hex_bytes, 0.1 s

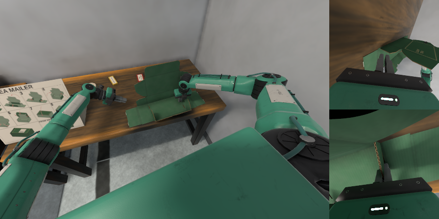R 116 649 594, -5 98 17, 97 0 25, 3. L -269 586 536, 79 58 20, 56 -82 13, 5. Base. Head -24 52. Camera 1445, 0 79 62, 100 0 0

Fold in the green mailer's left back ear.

8037FE8057E87F7816FFF8007FD81F80481B7F2FF3800800800800800
